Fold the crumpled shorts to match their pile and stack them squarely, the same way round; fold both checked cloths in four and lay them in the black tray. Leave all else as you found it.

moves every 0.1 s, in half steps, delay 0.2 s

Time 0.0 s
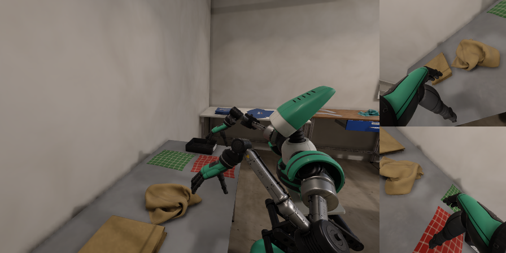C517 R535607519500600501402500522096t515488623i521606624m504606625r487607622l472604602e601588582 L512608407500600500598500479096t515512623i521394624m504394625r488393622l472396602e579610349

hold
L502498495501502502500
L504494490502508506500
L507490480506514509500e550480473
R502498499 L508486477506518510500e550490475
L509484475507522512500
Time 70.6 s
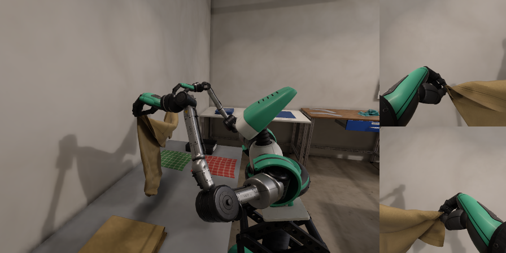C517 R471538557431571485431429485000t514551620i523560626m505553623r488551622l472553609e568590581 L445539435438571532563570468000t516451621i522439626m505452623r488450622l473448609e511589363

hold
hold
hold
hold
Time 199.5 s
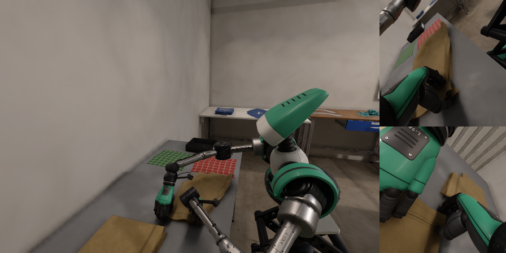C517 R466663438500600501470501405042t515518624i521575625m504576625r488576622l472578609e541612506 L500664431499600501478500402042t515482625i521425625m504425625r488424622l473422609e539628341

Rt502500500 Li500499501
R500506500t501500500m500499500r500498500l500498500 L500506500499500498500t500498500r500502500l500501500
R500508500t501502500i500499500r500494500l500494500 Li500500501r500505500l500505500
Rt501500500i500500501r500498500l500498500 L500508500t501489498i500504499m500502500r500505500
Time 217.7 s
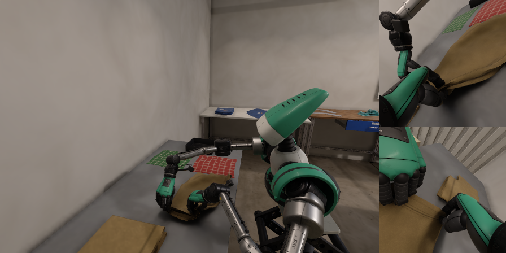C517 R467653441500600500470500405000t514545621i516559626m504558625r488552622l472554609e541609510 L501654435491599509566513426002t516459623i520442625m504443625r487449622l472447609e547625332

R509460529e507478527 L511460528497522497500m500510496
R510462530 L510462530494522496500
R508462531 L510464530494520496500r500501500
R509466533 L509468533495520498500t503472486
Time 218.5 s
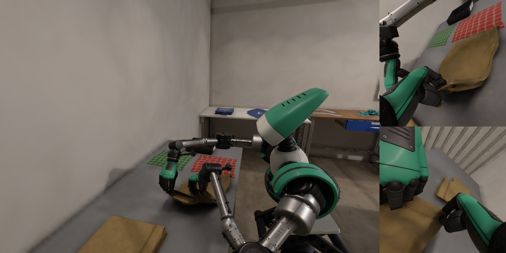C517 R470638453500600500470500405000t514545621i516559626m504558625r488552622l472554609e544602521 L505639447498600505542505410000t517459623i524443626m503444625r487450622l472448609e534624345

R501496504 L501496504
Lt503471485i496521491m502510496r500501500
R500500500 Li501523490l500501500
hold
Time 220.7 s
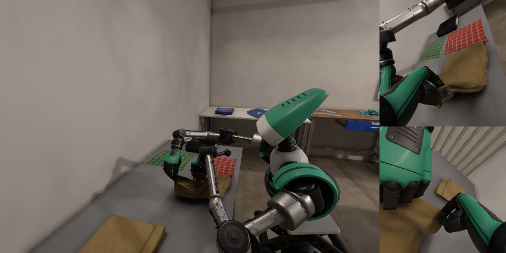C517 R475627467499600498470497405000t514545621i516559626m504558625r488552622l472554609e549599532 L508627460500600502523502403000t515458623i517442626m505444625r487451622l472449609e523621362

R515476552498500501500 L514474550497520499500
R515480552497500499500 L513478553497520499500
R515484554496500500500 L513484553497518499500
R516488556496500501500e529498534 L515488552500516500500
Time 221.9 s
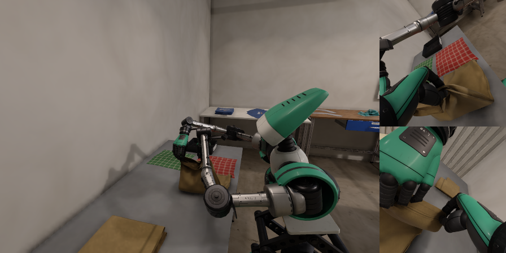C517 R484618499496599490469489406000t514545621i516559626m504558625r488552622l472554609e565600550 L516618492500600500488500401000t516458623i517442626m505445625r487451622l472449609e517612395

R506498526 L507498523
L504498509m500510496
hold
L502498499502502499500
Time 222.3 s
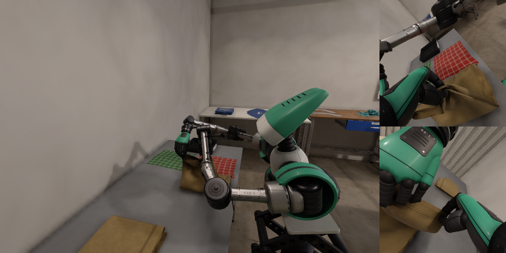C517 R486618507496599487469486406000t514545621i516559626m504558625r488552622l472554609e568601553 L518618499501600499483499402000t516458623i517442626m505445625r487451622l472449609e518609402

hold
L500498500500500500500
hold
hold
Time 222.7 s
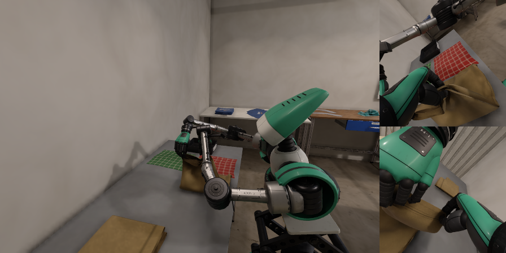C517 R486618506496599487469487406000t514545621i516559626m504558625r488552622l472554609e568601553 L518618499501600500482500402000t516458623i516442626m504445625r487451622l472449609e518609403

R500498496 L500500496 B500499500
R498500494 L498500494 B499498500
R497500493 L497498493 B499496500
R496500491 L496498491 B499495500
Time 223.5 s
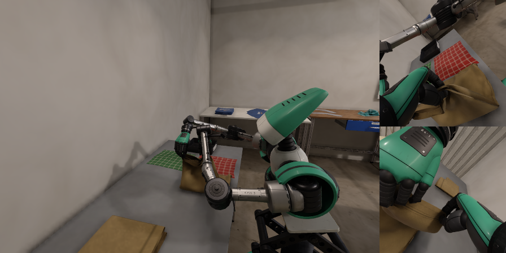C517 R486618506496599487469487406000t514545621i516559626m504558625r488552622l472554609e568601554 L518618498500600500482500402000t516458623i516442626m504445625r487451622l472449609e519610403

R492498480 L492498480 B498489500
R488500477 L491500478 B497488500
R488500477 L490498476 B497487500
R490498474 L489498472 B497485500
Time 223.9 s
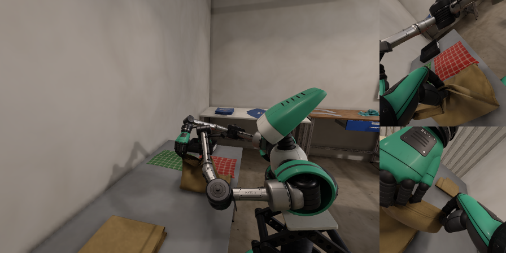C517 R486618506496599487469487406000t514545621i516559626m504558625r488552622l472554609e568600556 L518618498500600500482500402000t516458623i516442626m504445625r487451622l472449609e520611404

R489498472 L489498472 B497485500
R486500471 L487500473 B497484500
R487500468 L488498470 B497484500
R487498467 L487498467 B497483500
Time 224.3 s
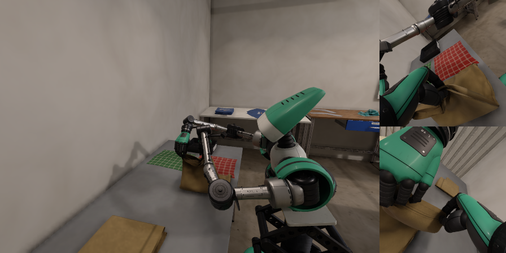C517 R485618506496599487469487406000t514545621i516559626m504558625r488552622l472554609e567600559 L518618499500600500482500402000t516458623i516442626m504445625r487451622l472449609e522612404

R487498468 L487500468 B496483500
R487498467 L487500467e501500470 B496482500
R487498467 L487498467 B496482500
R485498467 L487496467 B496482500
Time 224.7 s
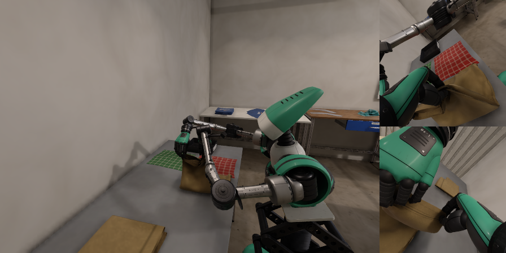C517 R485618506496599487469487406000t514545621i516559626m504558625r488552622l472554609e566600562 L518618498500600500482500402000t516458623i516442626m504445625r487451622l472449609e524613406

R485500467 L485500467 B496482500
R486498465e485494480 L484500466 B496482500
R487498467e485492480 L485498467 B497482500
R487498467e485494478 L487498468 B497483500
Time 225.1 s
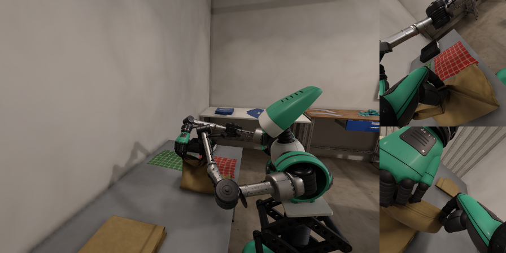C517 R485618506496599487469487406000t514545621i516559626m504558625r488552622l472554609e566599564 L518618498500600500482500402000t516458623i516442626m504445625r487451622l472449609e528613407

R485498469e487492479 L487498468 B497483500
R485500469e487496479 L485500469 B496484500
R488498470e487498479 L488498470 B496484500
R491500471e487500479 L489498472 B496485500
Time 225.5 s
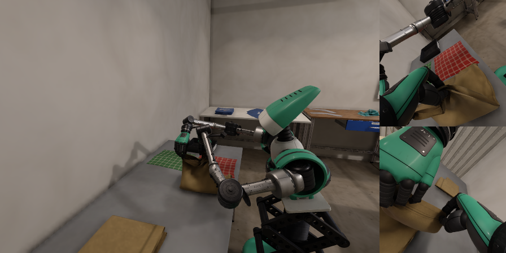C517 R485618506496599487469487406000t514545621i516559626m504558625r488552622l472554609e565597566 L518618498500600500482500402000t516458623i516442626m504445625r487451622l472449609e531614408

R489498472e489496478 L489498472 B497485500
R488500475 L490500474 B497486500
R490500476 L490500476 B498487500
R491500478 L491500478 B498488500
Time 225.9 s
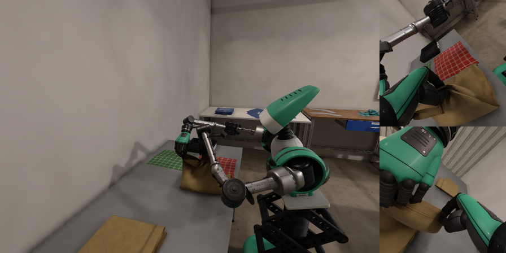C517 R486618506496599487469487406000t514545621i516559626m504558625r488552622l472554609e566597567 L518618498500600500482500402000t516458623i516442626m504445625r487451622l472449609e535615410

R492498480 L492498480 B498489500
R491498482 L493498481 B498491500
R494498485 L494498485 B498492500
R497498486 L495498487 B498493500
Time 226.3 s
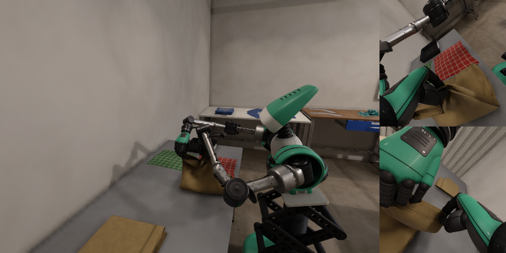C517 R485618507496599487469487406000t514545621i516559626m504558625r488552622l472554609e565596568 L518618499500600500482500402000t516458623i516442626m504445625r487451622l472449609e537615412

R496500489 L496500489 B498494500
R497498493 L497498493 B499496500
R498498494 L498498494 B500497500
L499498496
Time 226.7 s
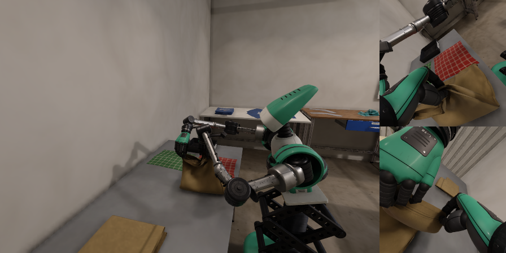C517 R486618507496599487469487406000t514545621i516559626m504558625r488552622l472554609e566596568 L518618499500600500482500402000t516458623i516442626m504445625r487451622l472449609e539615413

R499500498
hold
hold
hold
R504502509498500501500 L504502509
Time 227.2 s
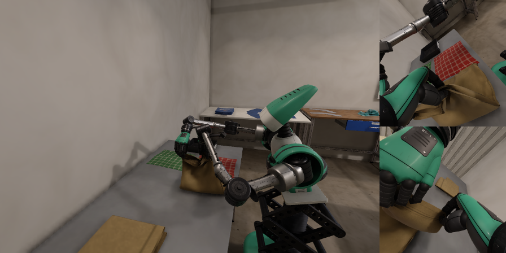C517 R485618506496599487469487406000t514545621i516559626m504558625r488552622l472554609e565596568 L518618499500600500482500402000t516458623i516442626m504445625r487451622l472449609e539615413

R506506521 L506506519498502501500
R512510534496502501500 L511512532496504501500
R515514542494502502500 L514514540496506501500
R515518548493502503500 L516518545496506501500
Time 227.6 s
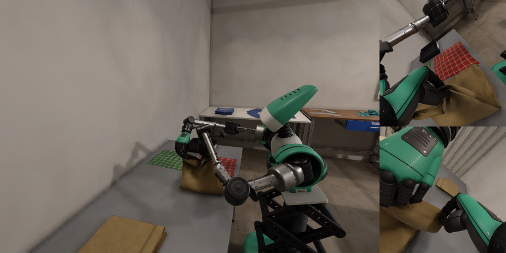C517 R486619509495599486469486406000t514545621i516559626m504558625r488552622l472554609e566597570 L518619501500600499481499402000t516458623i516442626m504445625r487451622l472449609e539616414

R514520546493500503500 L516520545496506501500
R513522544494500502500 L515520543496506501500
R515522543494500502500 L515522542496508501500
R515524543494502502500 L515522542496508501500
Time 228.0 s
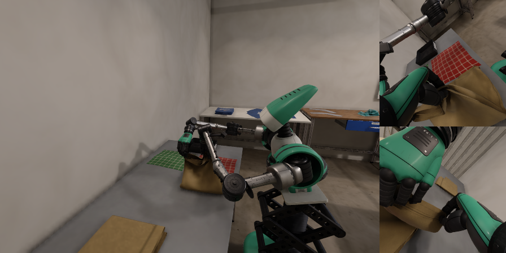C517 R489623518493598482469481407000t514545621i516559626m504558625r488552622l472554609e571602578 L521623510499600496477496403000t516458623i516442626m504445625r487451622l472449609e538616421

R515524543494502500500e526516533 L515524542494506502500
R513526542494500500500e526516528 L514526540494506502500
R513526542493500503500e526518528 L514528540496506501500
R514530540493500503500 L514528540496506501500
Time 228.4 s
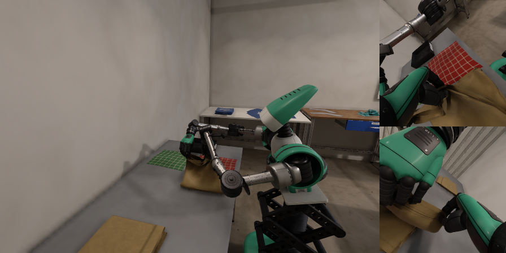C517 R492628526492597478468476408000t514545621i516559626m504558625r488552622l472554609e576606585 L524628518498600493473492404000t516458623i516442626m504446625r487451622l472449609e537616428

R514528540493500503500 L513528538496506501500
R513532538493500503500 L512528536494506502500
R511534539493500503500 L512532536494506502500
R510534537494500502500 L512534536494506502500
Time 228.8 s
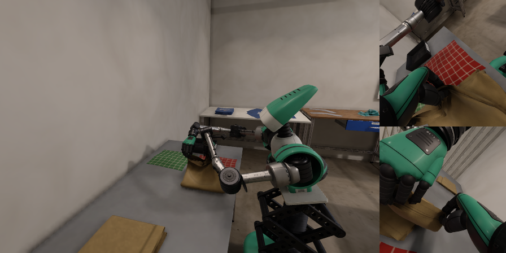C517 R494634534490596473469471410000t514545621i516559626m504558625r488552622l472554609e582610591 L526634526496599490468489406000t516458623i516442626m504446625r487451622l472449609e537617435

R512534536494500500500 L512534534496504501500
R512536534494500500500 L511534532496504501500
R511536532493500503500 L512536530496506501500
R509530527 L510530524496506501500
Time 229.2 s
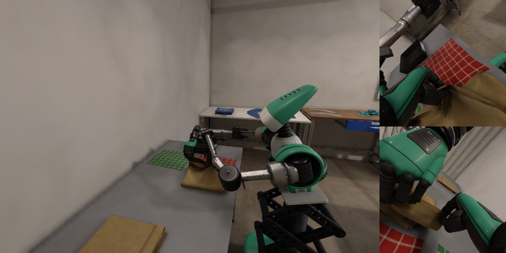C517 R496641541489594468469466411000t514545621i516559626m504558625r488552622l472554609e586615594 L528641533495599486465485407000t516458623i516442626m504446625r487451622l472449609e538618442

R507522519496500501500 L507522517
R504510509 L504510509
R501504504
hold
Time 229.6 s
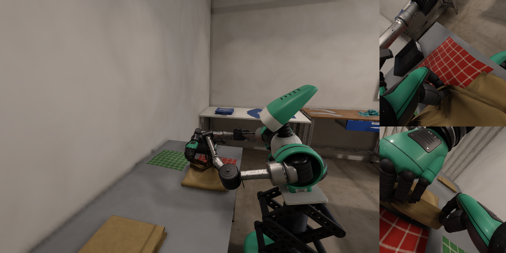C517 R498646546487593465470463412000t514545621i516559626m504558625r488552622l472554609e590619596 L530646537494599484463483409000t516458623i516442626m504446625r487451622l472449609e540619447

hold
R503502501498502501500 L503500501498504501500
R502504506494502502500 L503504503497510503500
R504506509491500504500 L503506507497516503500
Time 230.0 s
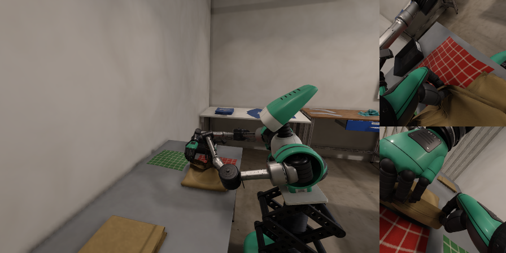C517 R498647546488593465470463412000t514545621i516559626m504558625r488552622l472554609e590619596 L530647537494599484463483409000t516458623i516442626m504446625r487451622l472449609e540619447

R504508511489500504500 L504508509495518504500
R504510511489500504500e510508504 L504510511495520504500
R505510513489500504500 L506510509495522504500t503471485
R505510513489500504500 L504510509495522504500
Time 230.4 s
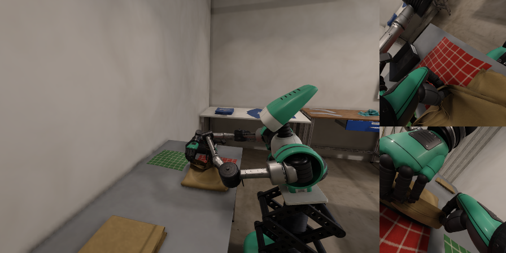C517 R498648548485590459470456415000t514545621i516559626m504558625r488552622l472554609e592621596 L530648539489598482454479414000t516458623i516442626m504446625r487451622l472449609e540619450

R507512512489500504500 L504510509495522504500e505486522
R504510511489500504500 L504510509495522504500e501478519
R504510511488500503500 L506510509495522504500e500472517
R504510511488500503500 L506512509493522505500e500470517
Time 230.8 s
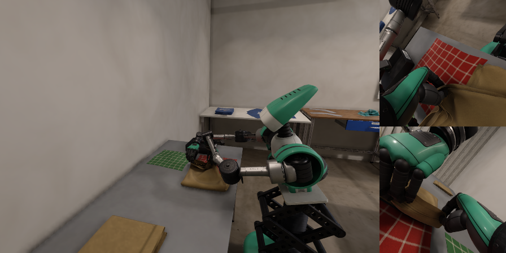C517 R499650550483586452472449419000t514545621i516559626m504558625r488552622l472554609e594623597 L531651541484597481441475423000t516458623i516442626m504446625r487451622l472449609e541617455

R504510511489500504500 L504510509495522504500e501470519
R505512513489500504500 L504510509495522504500e503472518
R504510511489500504500 L504508509495522504500e506472519
R506510510489500504500 L505510507495520504500e506474519
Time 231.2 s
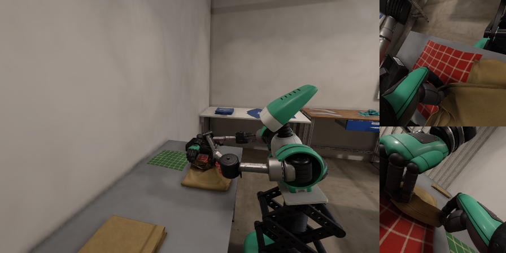C517 R500652552481581445473442423000t514545621i516559626m504558625r488552622l472554609e595626597 L531653542478596481431471434000t517458623i516442626m504446625r487451622l472449609e542611458

R506510510489500504500 L505510507495520504500e506476521
R504508509490500502500 L503508507497518503500e507484519
R503506507492500501500 L502506506497514503500
hold
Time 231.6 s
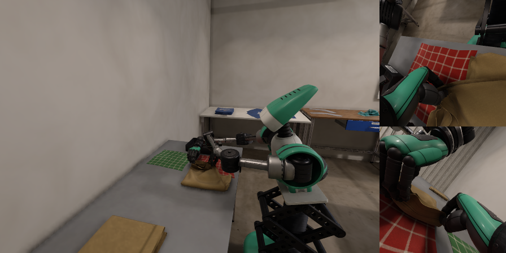C517 R501654554478576439475435428000t514545621i516559626m504558625r488552622l472554609e596629596 L532655544472594481423466445000t517458623i516442626m504446625r487451622l472449609e543606462

L500500500
hold
hold
hold
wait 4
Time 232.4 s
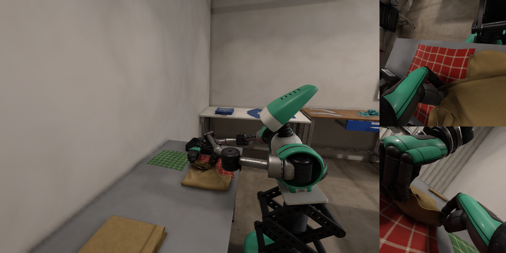C517 R501655555478574437475433430000t514545621i516559626m504558625r488552622l472554609e597630596 L532655545471594482421465449000t517458623i516442626m504446625r487451622l472449609e544605464

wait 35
R498502501 L506504500
R496504501 L510508498
R496504500 L514510497
R496502500 L512508497
R498502501 L507504497
L504502499
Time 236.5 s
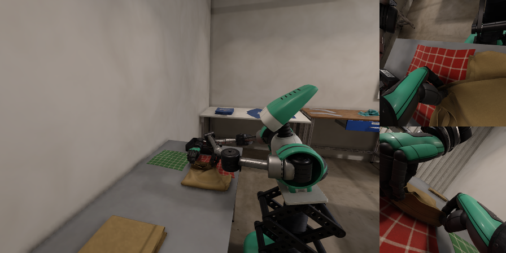C517 R500656555478574437475433430000t514545621i516559626m504558625r488552622l472554609e596630595 L533657544470594482421465449000t517458623i516442626m504446625r487451622l472449609e543606463

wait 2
L502498499
hold
Rt505522489i503480492m501493496r499501500 Lt502473486i503521491m501507496r500499500l500499501
Rt503508496i503490495m500500498r499507500l499507501 Lt500489495i503511496m500498499r500492501l498492501
Rt501487502i503505499m500509500r499517501l499515501 Lt499512501i504493499m500490500r500482501l499481501
Rt500477503i503513499m500513500r500519500l500517500 Lt498523501i504485499m500485500r500479500l501477500
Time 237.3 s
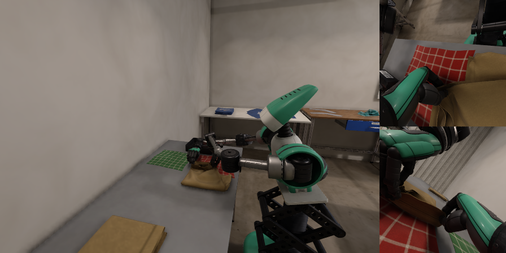C517 R500656555478574437475433430000t514545621i517559626m504558625r488552622l472554609e595630595 L534657544470594482421465449000t517458623i516442626m504446625r487451622l472449609e543606463

Rt500474503i503514500m500514501r501513500l501509500 Lt498525501i503483499m500485500
Rt500484502i502510501m500508501r501506499l501508499 Lt499517501m500487501l501490499
Rt500495501 Lt500506500i501496500m500493500r500494499l500496499
Rm500499500 L500500500t500500501m500497500
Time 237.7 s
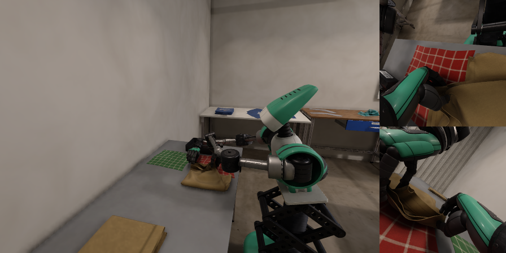C517 R500656555478574437475433430027t515527624i520569625m504569625r487570622l472570610e595630595 L534657544471594481421465449030t515476624i520430625m504432625r487431622l472427610e543606463

Rt500501500m500499500 Lt500498500
Lt500499500
hold
hold
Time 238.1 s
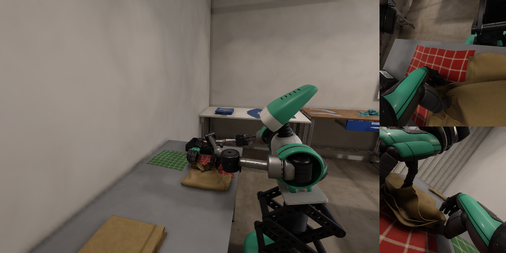C517 R500656555478574437475433430036t515521625i522572626m504572625r488572622l472575609e595630595 L534658544471594481421465449041t515481625i521425625m504425625r487425621l472423609e543606463

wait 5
R501492508 L502492506501498497500
R501486519504500499500 L507486512502494495500e503484507
R502478532506500500500 L511476522503490492500e504476511
R504472537508500499500 L512470525505486491500e504478511
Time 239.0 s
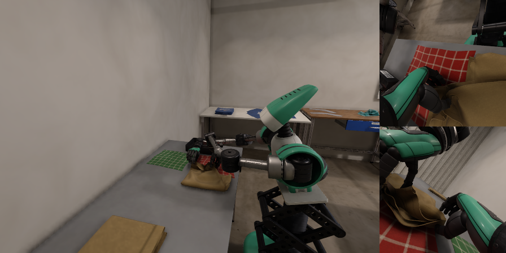C517 R500655556478574437475433430036t515521625i522572626m504572625r488572621l472575609e595630595 L534657545472594482421466448040t515481624i521425625m504425625r487425621l472423609e543606463

R503466533511500496500 L511466522509480490500e499486503
R500460522515502494500 L510462513511478489500e492482486
R497462510517502493500 L508462503511474491500e487476473
R497464503517502493500 L507466497510474492500e486480465
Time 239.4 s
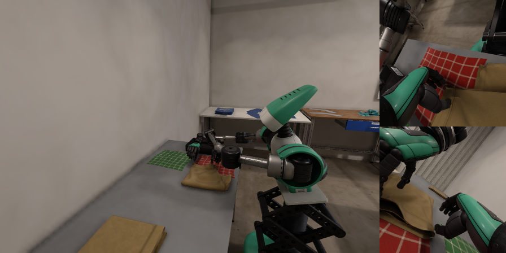C517 R501650563480579442474439425036t515521624i522572626m504572625r488572621l472575609e595626597 L537651549480596483426474438040t515481624i521425625m504425625r487425621l472423609e544602465

R496464501517502495500 L505468496510472494500
R496466501517502493500 L505470496512472493500
R496466500517502493500 L507468495512472493500
R497466497519502493500 L506470493510474492500
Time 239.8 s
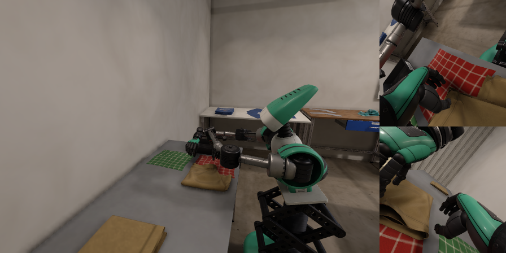C517 R500644564482585451470448420036t515521624i522572626m504572625r488572621l472575609e595620599 L538645549487598487436481426040t515481624i521425625m504425625r487425621l472423609e541598459

R497466497519502494500 L505472491510474492500
R497466499519502494500 L503472492510474494500
R497468499517502493500 L503472490512472493500
R497468497517502493500 L502474488510474494500e491488463
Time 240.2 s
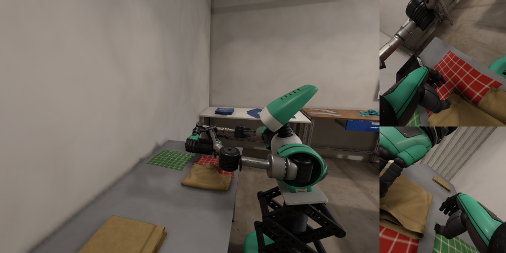C517 R500637564485592463467460415036t515521624i522572626m504572625r488572621l472575609e593615599 L540639549494599492450490414040t515481624i521425625m504425625r487425621l472423609e539598451

R499474496515502494500 L502480488509478494500e494488468
R499480498511502496500 L501484491507484495500e496490474
hold
hold
